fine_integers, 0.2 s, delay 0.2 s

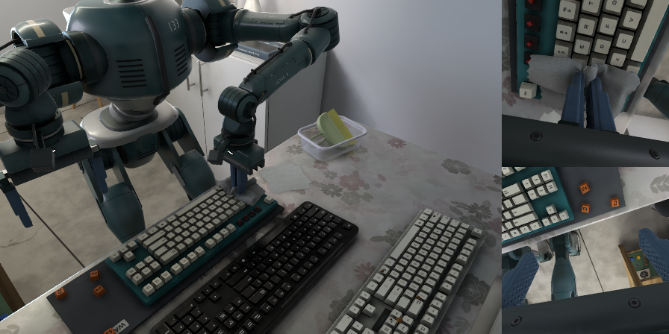R 375 -319 198, 0 0 -100, 0 -100 0, 110. L 391 26 51, 0 0 -100, -100 -10 0, 5. Base. Camera 912 -395 599, -61 53 -59, 66 75 0
37521,-31872,19767,-31413,3,0,11000,39142,2577,5092,23246,-21075,-11,490,0,0,0

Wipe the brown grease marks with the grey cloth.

37537,-31864,19763,-31413,2,2,11000,39666,3175,9102,23342,-20974,-35,0,-20,5,1
